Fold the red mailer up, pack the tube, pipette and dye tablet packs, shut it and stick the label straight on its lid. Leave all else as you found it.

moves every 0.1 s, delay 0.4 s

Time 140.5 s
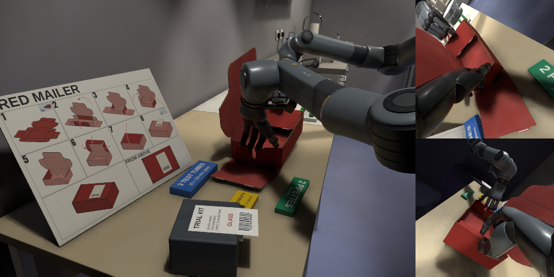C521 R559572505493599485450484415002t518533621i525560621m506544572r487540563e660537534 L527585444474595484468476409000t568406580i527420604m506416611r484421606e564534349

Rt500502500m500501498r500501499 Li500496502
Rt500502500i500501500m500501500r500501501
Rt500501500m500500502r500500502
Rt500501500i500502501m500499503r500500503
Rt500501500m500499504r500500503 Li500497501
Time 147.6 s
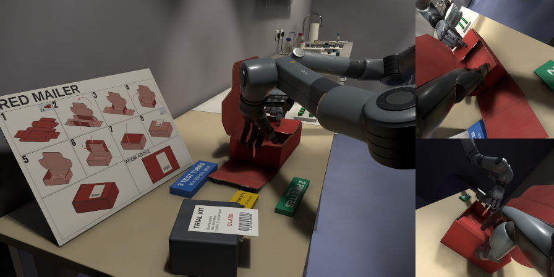C521 R558585505485595472454468417022t516519623i526571625m506544574r487540566e659543530 L527585448473595486465477409000t567405580i527419605m506415611r484421606e563535352

R499504502t501508499i500493499r500500499
R499504502t500508499i499493499m500500499
R499504503t500509498i499492498m500500499
R499504503499500500500t501511498i500492498m500500499r500500499
R500503504497500501500t501512498i500492498m500500499
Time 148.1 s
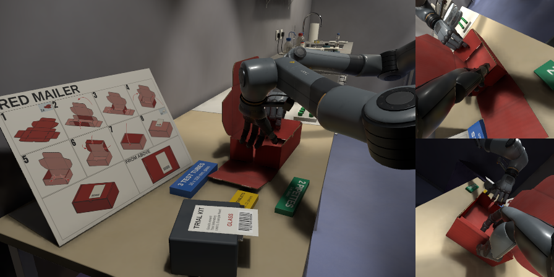C521 R558587506493599486452484414013t517525622i525565624m506544571r487541563e658541531 L527585448473595486465477409000t567405580i527419605m506416611r484421606e563535352

R500503505496500502500t501512498i499491498m500500499 Li500499500m500498501
R500504505495500502500t501513497i499491497r500500499
R499504504494500503500t501513497i499489496m500500499
R499504503492500504500t501513496i499488495
R499505503491500504500t501513496i499487495r500501499
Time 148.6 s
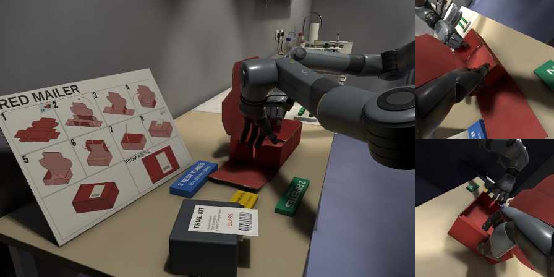C521 R559587507492598484452482414005t517530622i525559623m506544569r487541562e659542531 L527585447473595486465477409000t567405580i527419605m506416611r484421606e563535352

R498506502491500504500t501514496i499486495m500499499
R498506501496500502500t501515495i499485494
R497506500506500496500t502516495i499484493r500500499 Li500499501
R496505497514500491500i499482492m500500499 L497510498
R495506497517500489500t502517494i499480491r500500499
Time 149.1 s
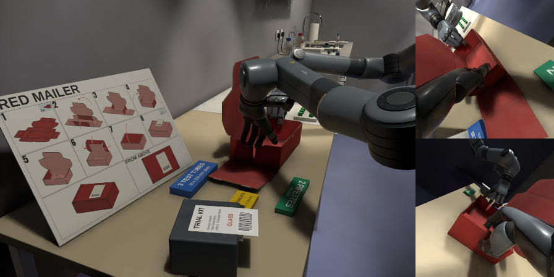C521 R559587508485595472454468417000t516535622i524557623m506545568r487541560e661545529 L527585447473595486465477409000t567405580i527419604m506415611r484421606e563535352

R495506497518499489500t502518494i499480491
R496507497518499489500t502520493i498480491
R496508498518500489500t502521491i498480490m500500499r500500499 L497510498
R496509498518500489500t502524490
R496509499519499490500 Li500499502
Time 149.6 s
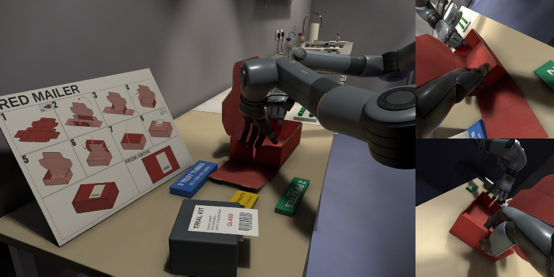C521 R559587508495599489451488414000t516536622i524555623m506544566r487542559e657540531 L527585448473595486465477409000t567405580i527419604m506415611r484421606e563535352

R497510500519499489500t503527488i498481490r500501499 L498510500
Rt503529487
R499508504495499502500
R500506506483499509500i498481490m500501499r500500499
R501506507478500512500t504532486e526508505 Li500498501
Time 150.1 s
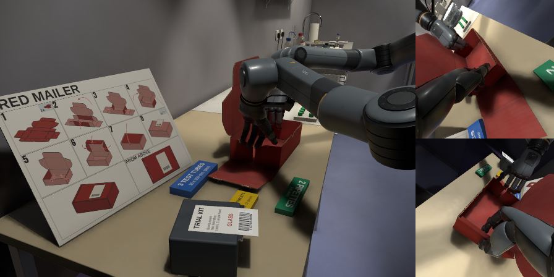C521 R559588507513596523453527416000t516533623i524553622m506544565r487542558e646535531 L527585447473595486465477409000t567405580i527419605m506415611r484421606e563535352

R500506506482500510500 Li500498501
R499507504490499505500
Rt503528487i498478488m500500499
Li500497501
hold
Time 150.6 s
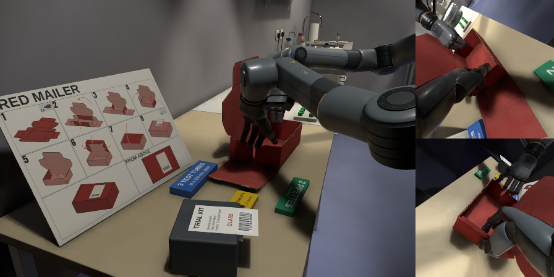C521 R559588507503600505451506413000t515535622i524554622m506545564r486543557e654537532 L527585447473595486465477409000t567405580i527420605m506415611r484421606e563535353

R498508501499500500500 Lm499500500
R498510502495500502500 L497510498
R498511502492499503500
R498512502492499504500t505527488i498476487
R498514502492499504500 Li500498501
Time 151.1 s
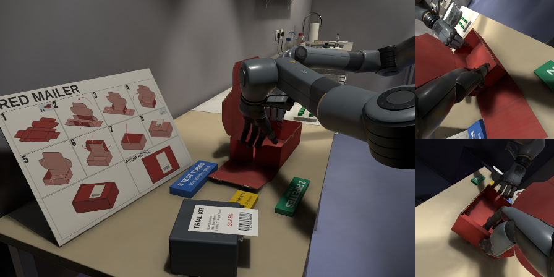C521 R559588508500600500451500413000t515536622i524554623m506545563r486542557e655538532 L527585447473595486465477409000t567405580i527419605m506415611r484421606e563535353

R498515502491500504500
R498516502493500503500
R497516501496499501500
Li500498501
hold
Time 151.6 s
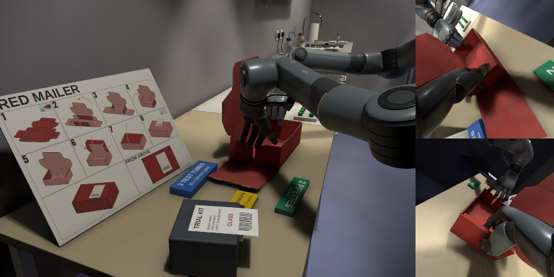C521 R559588508493599487451485414000t516536622i524555623m506545563r486542557e659541531 L527585447473595485466476409000t567405580i527419605m506416611r484421606e563535353

Li500498501
Li500498501
Li500498501
Li500498501m500499501
Li500498501
R497516500t503520492i498481490
R497517500t503515495i499486494
Rt502511497i499489496
R497518500t502508498i499492497
Rt502507499i500494498 Li500499501
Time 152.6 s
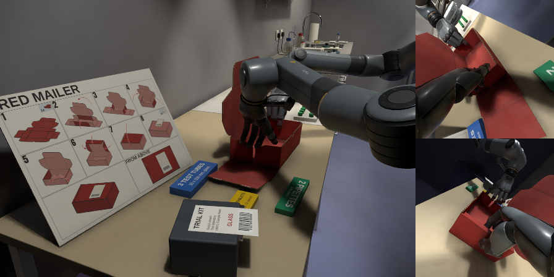C521 R559588508490598483452480415000t516536622i524555623m506546563r486542557e659541531 L527585447473595485466476409000t567405580i527419604m506415611r484421606e563535353

R498517501t502507498i500496498 L498510501
Rt501506499i500497499
Ri500498499
Rt501506499
Ri500498500 L497510499
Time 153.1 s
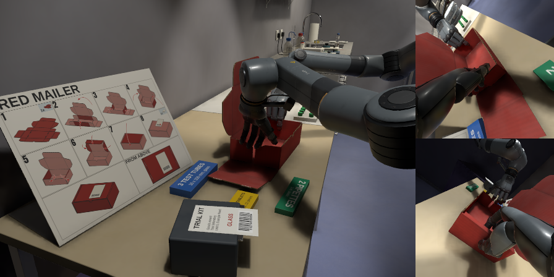C521 R559588508489598483452480414001t517533623i524555623m506546561r486542557e659542531 L527585447473595485466476409000t567405580i527419604m506415611r484421606e563535353

Ri500499500
Rt501506499m500499503
Li500498502
R498515502499500497500t502514495i499491496m500498504r500500502
R498515502501500496500t503525490i498481490
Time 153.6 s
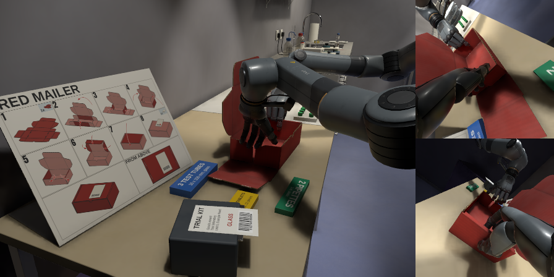C521 R559589508489598483452480414002t517532623i524555623m506546561r486542557e659542531 L527585447473595485466476409000t567405580i527419605m506416611r484421606e563535353

R498515501503501496500t504531486i498476486r500500501 Li500498501
R498515501503501495500i498476486m500499503r500500499 Li500498501
R498513501505500494500t504531486i498475486
R498511501508500492500m500499503 Lm500498501
R498510500511500491500 Li500498500
R497508500511499491500 Li500498500
R498508501505499495500 Li500498500
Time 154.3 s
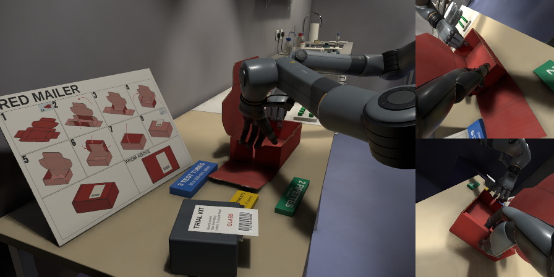C521 R559589508492599489451486414000t516534623i524554623m506545561r487542558e658540531 L527585447473595485466476409000t567405580i527419605m506416611r484421606e563535353

R499509503496499501500
R500511504490500505500
R500513504488500506500
R500514504490500504500
Lm500500501
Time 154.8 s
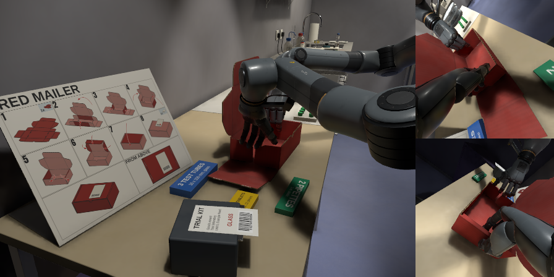C521 R559589507502600502451503413000t516534623i524553623m506545562r486542557e655538532 L527585447473595486465477409000t567405580i527419605m506415611r484421606e563535352

hold
Li500500501
hold
hold
R499515503496499500500t504526490i499482491m500498500r500501499
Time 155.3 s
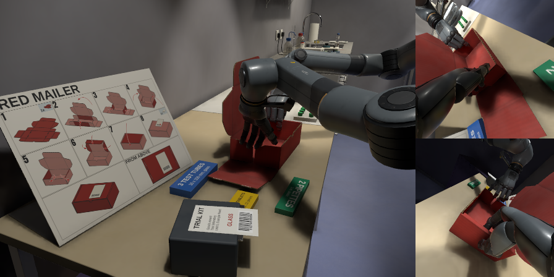C521 R559589507493599490451488414000t516533623i524552622m506547563r486542557e658540531 L527585447473595486465476409000t567405580i527418605m506415611r484421606e563535353

R500516503495499501500t503519493i499488494
R500517504494500501500t502516495i499492496
R500518504494500501500t502513497i500495498
R500519504495500500500t502511498i500497499
Rt501510498i500498500
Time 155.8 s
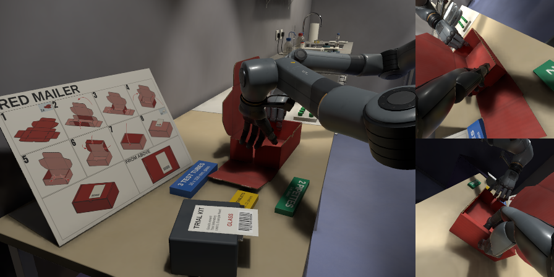C521 R559589507493599488452486414001t516532623i524552623m506547563r486543557e658541531 L527585447473595486465476409000t567405580i527419605m506416611r484421606e563535353

Rt501510498i500499500
Rt501509498i500500499 Li500498500
Ri500501500m500498501 Li500498500
Rt501509498r500499501
Rt501508498m500498502 Lm499498501
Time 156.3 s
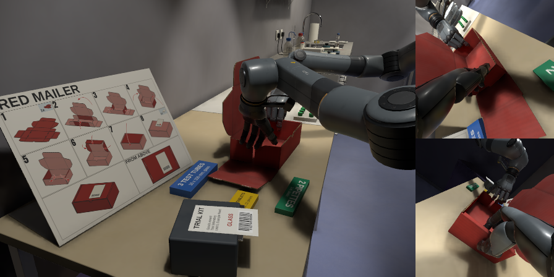C521 R558589507490598484452481414004t516530624i524553623m506547563r486543556e659542531 L527585447473595485466476409000t567405580i527419605m506416611r484421606e563535353

Rr500499502
Rm500497503
hold
R500518504
R500513504496501499500t500506499i500502501m500498504r500499502
R500508505495501500500t500503499i500506501m500497506r500499505 Li500499501
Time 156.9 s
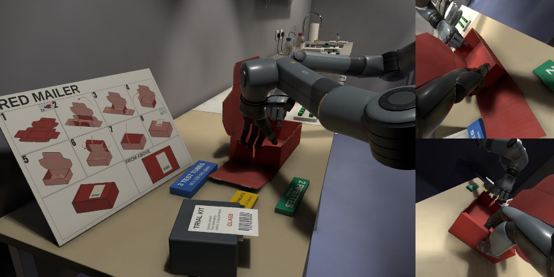C521 R558589507489598484453481414004t517530624i524554623m506547563r487542558e659542531 L527585447473595485466476409000t567405580i527419604m506415611r484421606e563535353

R500502504494500500500t500496500i501513502m500497510r500498507
R500498504494500500500t500501500i500506501m500498506r500500506 Lm499499501
R499493502t501495500i501508501m500500505r500500504
R498488501t500499500i500502500m500500504r500500502
R497478498502501499500t500493500i501507500m500500504e501488508
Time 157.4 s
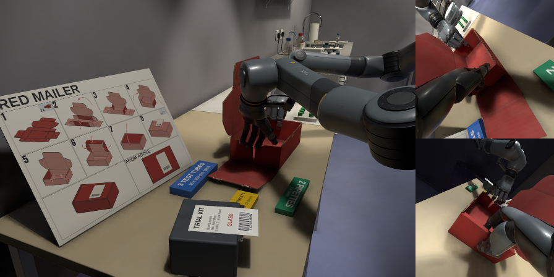C521 R559588508488597481452477415005t516530624i524558624m506545567r487541562e660542531 L527585447473595486465477409000t567405580i527419604m506415611r484421606e563535352

R497471494505502497500t500494500i501506500m500500502
R498472494506502496500
R498479495505502496500t500497500
R497490498
R498498500 Li500499501m499500501
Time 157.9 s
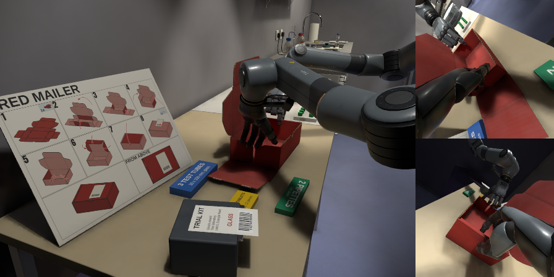C521 R559580507489597479451476416015t517525624i525568625m506544575r487540567e660538533 L527585448473595486465477409000t567405580i527419605m506415611r484421606e563535352

hold
hold
R489506479503502498500t500499500i500501500 L498499499496499499500
R481512459506503496500t500498500i500502500 L497488498495500498500
R481526459507503495500 L496478491494503495500
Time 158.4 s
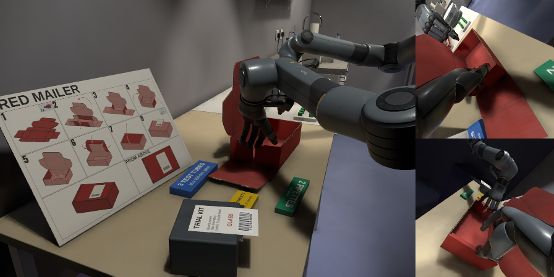C521 R559572506492599485449483416021t517521624i526572625m506544575r487540567e660535535 L527585447473595486465477409000t567405580i527419605m506416611r484421606e563535352

R489539472507503496500 L497474481493505491500i500501499m500500499
R497545486507503497500 L499479480493506490500
R500543496506503497500 L500486484495505491500
R501531500 L500494491497503495500
R500518500 L499498497
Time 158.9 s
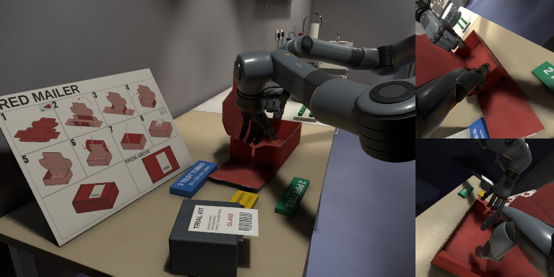C521 R552580492498600493445493417023t517519624i526574625m506544575r487540567e651539531 L526579444478596480461473412000t567405580i527418605m506415612r484421606e561530354

R500511500
R501511501 L501500500
R501512501i500502500
R501513501
hold
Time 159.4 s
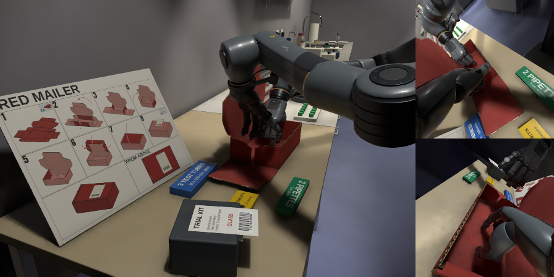C521 R552596490501600499442500418023t517519624i526573625m506544575r487540567e650543528 L526574438487596475452472417000t567405580i527419605m506415611r484421606e560527354

Ri500503501
L498501501
hold
R501513501t501500500
Ri501504501
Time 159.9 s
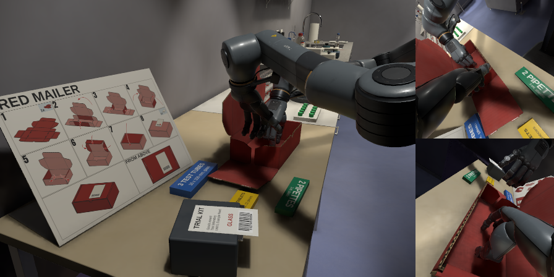C521 R552596490501600500442500419023t516518623i526572624m506544575r487540567e650543527 L526573438486596475453472417000t567405580i527419605m506415611r484421606e560527354

Lt502502501i500499502
Ri501505501 Lt511522514i500494511m500497503r500505499
Lt506553533i501483518m500492508r502520491
Ri501506501 Lt478580542i502477515m500486511r502533476
Rt501501501 Lt443586529i501484507m500482510r502531466
Ri501507501 Lt450557513i500496502r501518472
Lt466531498i500499500m500493502
Lt487512497i500499500r500502494
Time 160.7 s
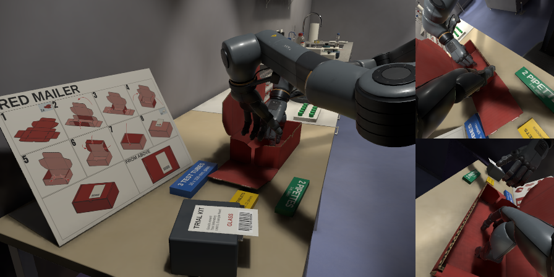C521 R552596490501600500442500418024t517518623i526572625m506544575r487540567e650543527 L526573438486596475453472417014t577438602i528405620m506409617r485434600e560527354

Ri501507501 Lt493506498
hold
Rt501500500
Ri501508501 Lt499497501i499507501m500504500
Lt500491502i499513501m500509500
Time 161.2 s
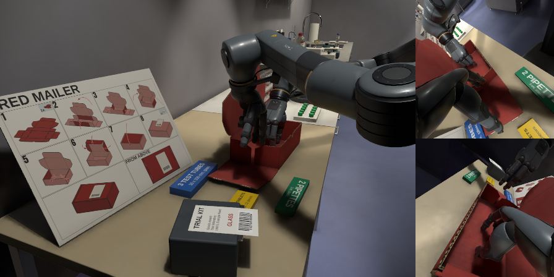C521 R552596490501600500442501418023t517519624i526573625m506544575r487540567e650543527 L526573438486596475453472417096t519512622i529394623m506393624r487459567e560527354

Lt500489502i499515501m500512500
Lt500489501i499512500m500512500
Ri501509501 Lt500489500i499512500m500512500
Lt500490499i499512500m500512500
Lt500490500i499512500m500512500
